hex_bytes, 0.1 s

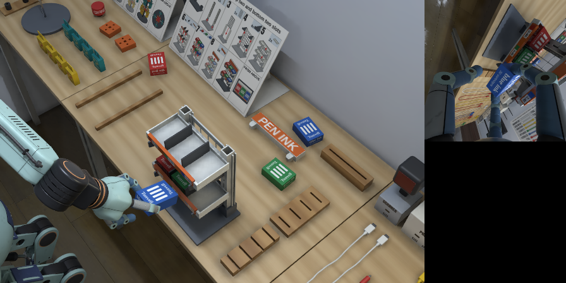R -175 988 594, 43 84 32, 63 -54 55, 56, tips 0 -33 147, 33 19 147, -32 19 147. Base. Camera 2062, -1 79 62, 100 1 0

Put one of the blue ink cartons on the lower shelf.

7A97DB8907EB81081CB6B800800800800800800800800800800800800
